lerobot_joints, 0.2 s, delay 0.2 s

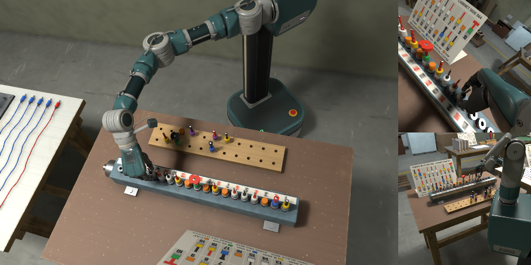R joints 90 102 -82 59 106 -65 -19, 336 -743 917, 7 16 -99, 90 -43 -1, 11, tips 16 27 125, 16 62 126, 7 45 62, -10 43 56, -22 41 51. Torso joints 572. Base. Camera 808 -673 1874, -47 13 -87, 49 86 -13
{"j1.pos": 90.2, "j2.pos": 102.4, "j3.pos": -82.2, "j4.pos": 58.7, "j5.pos": 106.3, "j6.pos": -64.6, "j7.pos": -18.8, "grip.pos": 12, "thumb_x.pos": 16.3, "thumb_y.pos": 27.4, "thumb_z.pos": 124.7, "index_x.pos": 15.5, "index_y.pos": 62.2, "index_z.pos": 125.6, "middle_x.pos": 6.7, "middle_y.pos": 44.8, "middle_z.pos": 62.3, "ring_x.pos": -10.0, "ring_y.pos": 43.1, "ring_z.pos": 55.7, "little_x.pos": -21.6, "little_y.pos": 41.5, "little_z.pos": 51.0, "t1.pos": 571.8, "forward.pos": 0.0, "left.pos": 0.0, "turn_left.pos": 0.0}

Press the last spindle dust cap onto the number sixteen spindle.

{"j1.pos": 90.6, "j2.pos": 101.0, "j3.pos": -68.9, "j4.pos": 58.6, "j5.pos": 96.7, "j6.pos": -75.2, "j7.pos": -13.5, "grip.pos": 16, "thumb_x.pos": 15.3, "thumb_y.pos": 24.4, "thumb_z.pos": 124.7, "index_x.pos": 14.5, "index_y.pos": 67.5, "index_z.pos": 125.6, "middle_x.pos": 6.7, "middle_y.pos": 43.8, "middle_z.pos": 69.4, "ring_x.pos": -9.9, "ring_y.pos": 40.4, "ring_z.pos": 63.6, "little_x.pos": -20.7, "little_y.pos": 39.5, "little_z.pos": 57.5, "t1.pos": 571.7, "forward.pos": 0.0, "left.pos": 0.0, "turn_left.pos": 0.0}
